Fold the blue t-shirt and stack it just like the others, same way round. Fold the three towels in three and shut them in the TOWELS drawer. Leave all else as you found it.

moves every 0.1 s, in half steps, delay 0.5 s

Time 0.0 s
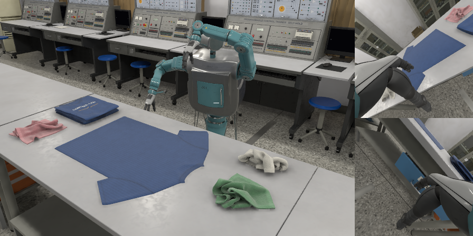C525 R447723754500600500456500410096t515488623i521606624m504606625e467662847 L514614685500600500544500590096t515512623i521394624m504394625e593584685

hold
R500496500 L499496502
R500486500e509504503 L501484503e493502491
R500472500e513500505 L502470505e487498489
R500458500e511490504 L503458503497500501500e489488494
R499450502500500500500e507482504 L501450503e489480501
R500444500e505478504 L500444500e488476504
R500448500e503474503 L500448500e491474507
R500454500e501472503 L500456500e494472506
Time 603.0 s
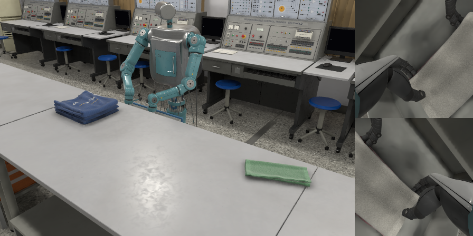C525 R409744772523590537452544424053t515513624i521580626m504580625e396662839 L450744740530590532561456566053t515487624i521420625m504419625e516670766

R497498497 L497498497
hold
hold
hold
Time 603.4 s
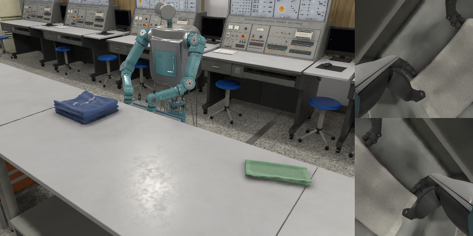C525 R408744770523590537452543424052t515513624i521580626m504580625e396662838 L449744739529590532561457566053t515487624i521420625m504419625e515670765

R501490503497500503500t500496500i500504500m500504500 L500490500499500502500t500504500i500496500m500496500
R501478503494500504500 L501478503496500505500
R502470505494500504500 L503472503494500504500
R503468503492500504500 L503470503494500504500
R503466503492502504500 L501466503494500506500
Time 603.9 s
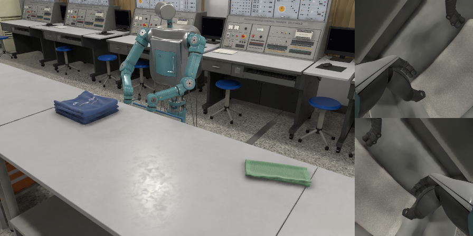C525 R408744770523590536452543424052t515513624i521580626m504580625e395662838 L449744738529590531561457567053t515487624i521420625m504419625e515670765

R502462505492502506500 L503462503494500506500e528504497
R503456503490500505500 L503456503493500508500e529502495
R501450503489500507500 L503450503490500509500e530500491
R504442501487500508500e478488520 L501444503488500511500e532502494
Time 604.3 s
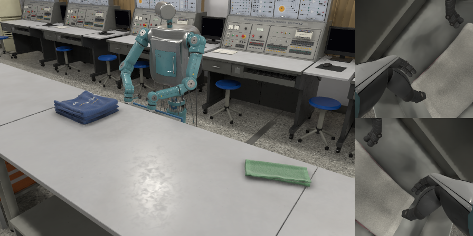C525 R408739770520592533451538422059t515510624i521584626m504584625e393662842 L449739739526592529562461568060t515491624i521416625m504416625e519671766

R504438501483500511500 L502440501487500513500e533502497
R504432499481500512500 L504434499485500514500
R507426498481500512500 L507428498482500515500
R507422498478500514500 L508424496481500517500
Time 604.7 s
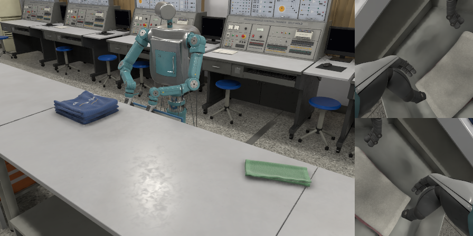C525 R408729771516596525448529420060t515509624i521584626m504584625e390660847 L449729739520595522565470570060t515491624i521416625m504415625e526672765

R506420496476500515500 L508422494481500519500
R503418491475500517500e487490506 L505418491478500520500
R501416485473500518500 L503418486476500521500
R493414477472500520500 L495418477476500521500
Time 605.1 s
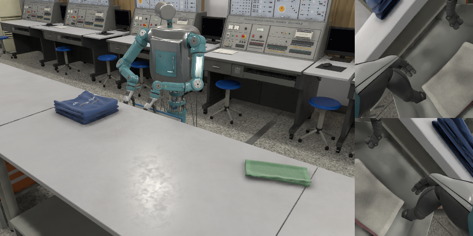C525 R409716770508599513447516417060t515509624i521584626m504584625e386659851 L450717739511599513567483573060t515491624i521416625m504415625e533672765

R488416468472500520500 L490418469475500523500
R484426461471500517500 L485424463475500523500
R481440457473498516500e490490486 L482436460476498521500e502492482
R476454458476498515500e488486485 L478450459479498518500
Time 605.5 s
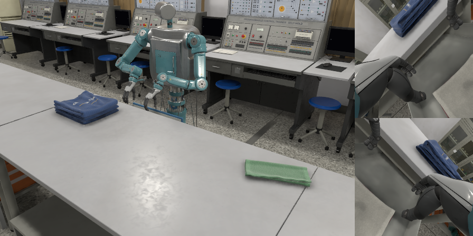C525 R409697768495600492446491416060t515509624i521584626m504584625e384657853 L450698736495600495567507573060t515491624i521416625m504415625e539672765

R472466459481498512500 L474462459482498515500
R471474456486498510500 L474472459485498514500
R471478456487496506500 L471476460488498511500
R471482456487496506500 L471480460490498509500
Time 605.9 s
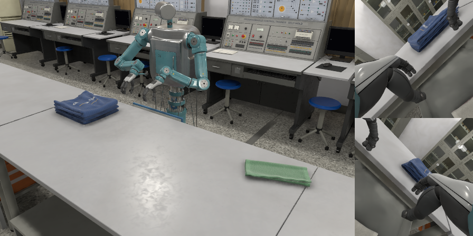C525 R406682760483595474449469420060t515509624i521584626m504584625e382655850 L448683729480596479565528571060t515491624i521416625m504415625e541670762

R470486458489498507500 L471484460490498509500
R473488461492498506500 L474490464491496507500
R476492464492498504500 L476492466492498506500
R477496469492498504500e496492488 L476494471494498506500
